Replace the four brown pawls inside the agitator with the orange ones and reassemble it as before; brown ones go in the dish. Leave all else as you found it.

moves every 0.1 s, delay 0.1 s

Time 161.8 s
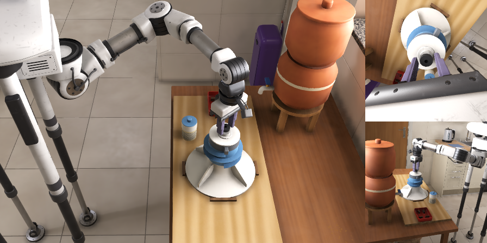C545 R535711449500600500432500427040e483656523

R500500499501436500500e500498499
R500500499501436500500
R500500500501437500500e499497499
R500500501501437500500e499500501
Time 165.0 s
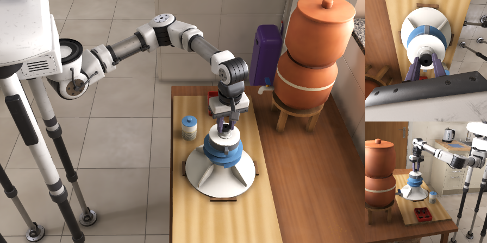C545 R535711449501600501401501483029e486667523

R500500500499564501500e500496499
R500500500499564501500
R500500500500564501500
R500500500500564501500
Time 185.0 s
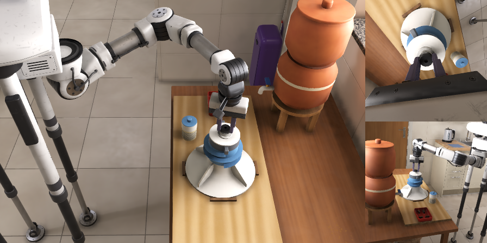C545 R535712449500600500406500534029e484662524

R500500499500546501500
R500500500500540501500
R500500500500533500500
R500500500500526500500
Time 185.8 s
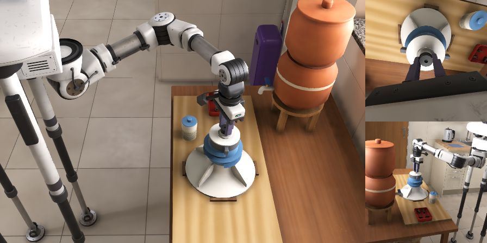C545 R535712449500600500461500592028e485666524

hold
R500500500500501500514
hold
hold
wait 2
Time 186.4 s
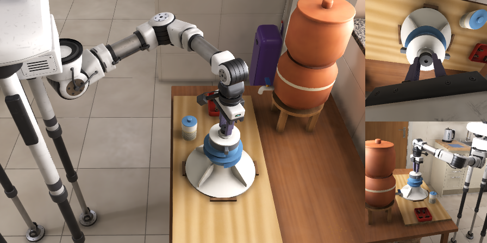C545 R535712449500600500462500593037e485666524

hold
R500497500
R500490500
R499483503500494500500
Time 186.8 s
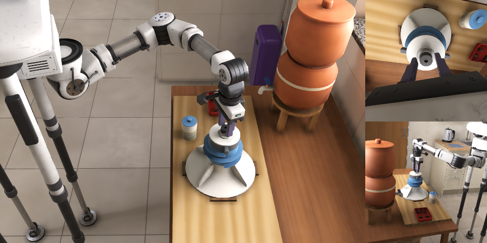C545 R535711449500600500462500593042e485666524

R495480511500480500500
R492483519500465500500
R490491524500453500500
R490498526500447500534
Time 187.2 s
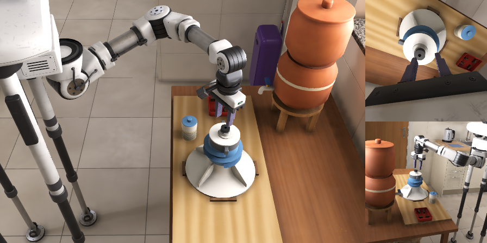C545 R533704454501600500434500575042e483661526

R490503525500444501500
R491504523500443501500e483493517
R492506521500443500500
R492506520501443500500
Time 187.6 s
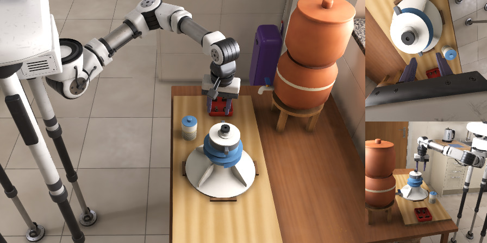C545 R529705464500600500400500508054e475658534

R492507519501443500500
R493507518500443500500
R493507517500443500500
R493507517500443500500e487502512
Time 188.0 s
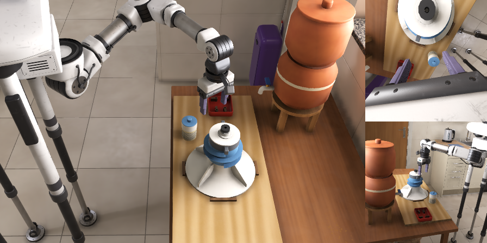C545 R526708472500600500424500434076e468653539

R493507517501443501500e488505512
R492509517501444503500e489501509
R491508516501447509500
R490508514499450515500
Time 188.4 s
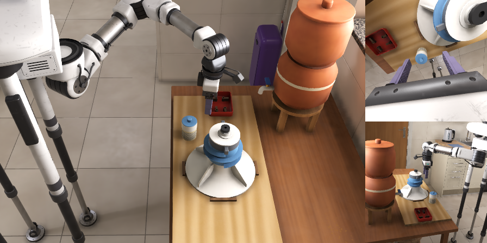C545 R523711478497600500493500400076e463653544

R491508512496453519500
R491508511492456521500
R491507509488458520500
R491506508485459518500
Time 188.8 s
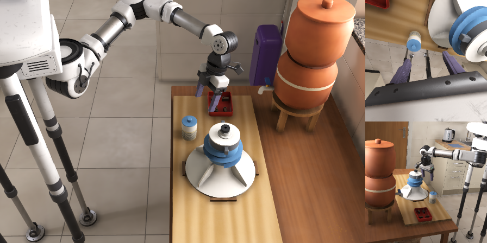C545 R520714483476596483555499416076e461654545

R493507509482458516500
R495510512481457513500
R495514517482455508500
R493520524486460505500
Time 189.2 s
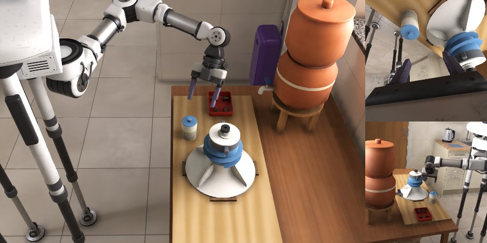C545 R517719489482580442595499469076e445665558

R488529535492475502500
R485536540
R486537537
R489532527
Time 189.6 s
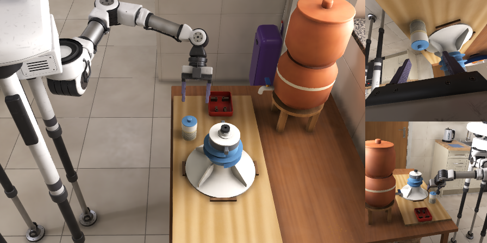C545 R512730501494575434600500491076e431672564

R493523516
R496514508
R499507503
hold
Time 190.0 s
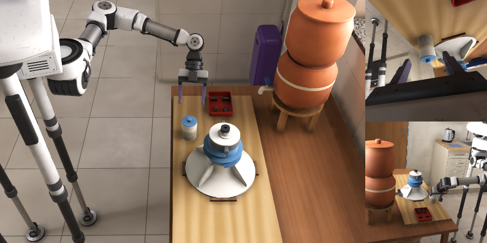C545 R510738508494575434600500491076e427677565

hold
hold
R500503497
R499508493500499500500
R498517486
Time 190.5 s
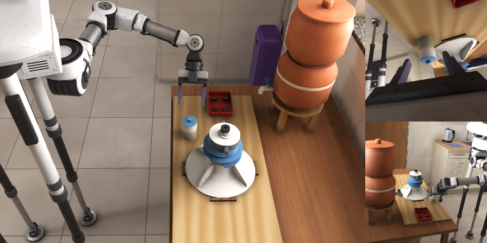C545 R510740507494575434600500491076e427677565

R498524480e505515500
R498531473
R498534470
R497530473
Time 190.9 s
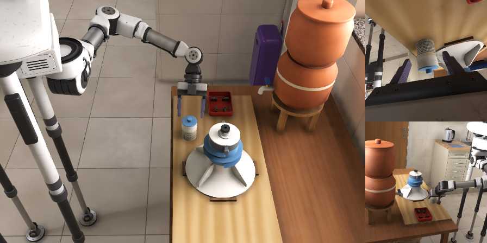C545 R509750498494575434600500491076e429682565

R498523479
R498516486
R499512490
R500508494
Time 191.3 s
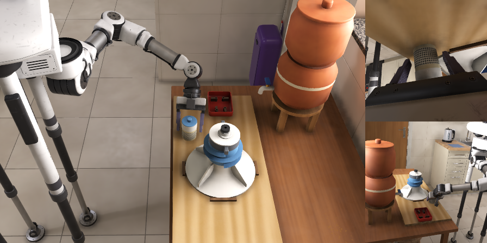C545 R508759491494575434600500491076e433687564

R500504496500500500470
R500502498
hold
hold
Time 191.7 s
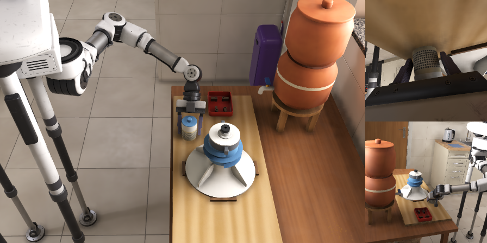C545 R508761489494575434600500491059e434688564

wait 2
R500499500
R500495500
R500489500
R501481499
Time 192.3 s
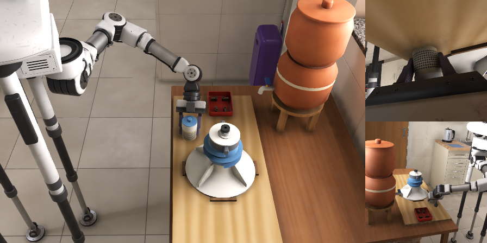C545 R508760489494575434600500491055e434688564

R502474497500501500500
R504463493500502500500
R508453488500503500500
R512444483500504500500e515477495
